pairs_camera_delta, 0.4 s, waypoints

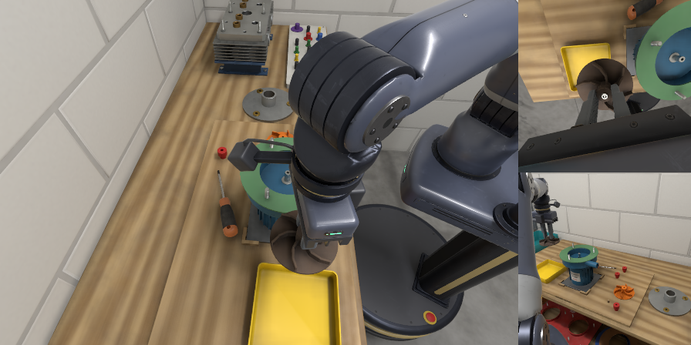R 66 81 377, 0 62 78, -9 -78 62, 24. Base. Camera 596, 0 -62 -78

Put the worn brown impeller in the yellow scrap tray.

position x=+3 y=+84 z=+15 rotation rx=+0.2 ry=+1.7 rz=+2.2 grip=-24 | base forward=+0 left=+0 turn_left=+0.0
